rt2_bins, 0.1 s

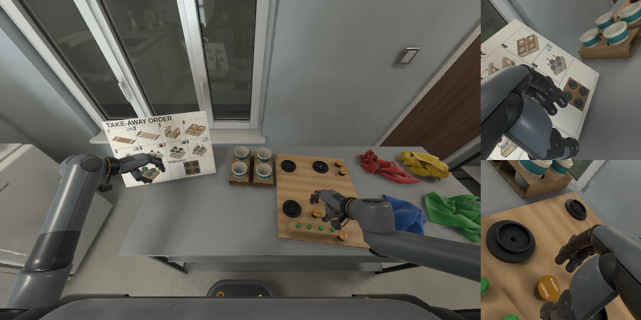R 395 -308 57, 0 0 -100, 98 20 0, 56, tips 17 10 124, 27 83 125, 6 83 124, -13 40 66. L 507 342 134, 13 -21 -97, -77 60 -23, 44, tips 17 -17 124, 26 -77 124, 6 -77 124, -15 -77 121. Base. Head 0 49. Camera 128 0 653, 66 0 -75, 0 -100 0

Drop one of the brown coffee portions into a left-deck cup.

0 128 128 123 128 128 128 161 128 132 128 128 124 128 128 124 128 128 128 128 128 128 128 128 128 128 139 128 128 128 128 128 128 128 128 128 128 128 128 128 128 128 128 128
